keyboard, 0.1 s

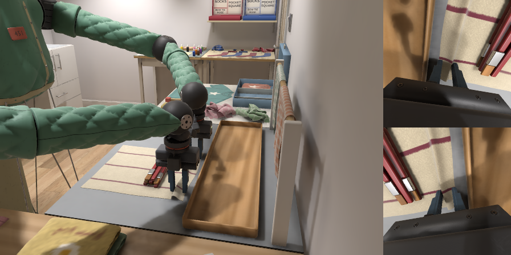R -42 481 735, 0 100 0, 98 0 -22, 24. L 5 481 931, 0 100 -1, -98 1 21, 24. Base. Camera 494, 0 38 93, 100 1 0

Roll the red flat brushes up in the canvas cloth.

R> a1 x4 L> f1 s1 x4
